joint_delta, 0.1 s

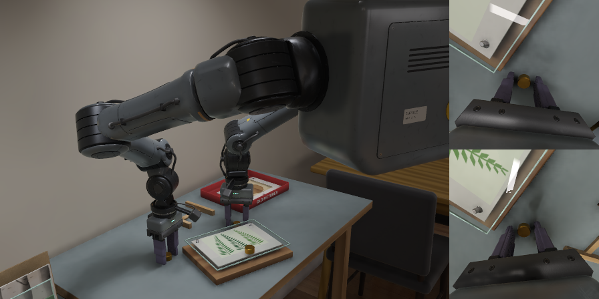R joints 76 -14 -135 41 -50 19 -166, 537 18 14, 0 0 -100, 59 81 0, 42. L joints 65 41 -98 82 -62 -15 161, 467 271 13, 0 0 -100, -54 84 0, 42. Torso joints 642. Base. Camera -593 636 682, 84 -43 -32, -46 -89 -1

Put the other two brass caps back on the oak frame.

R500500500501500500500460 L500500500500499500500460
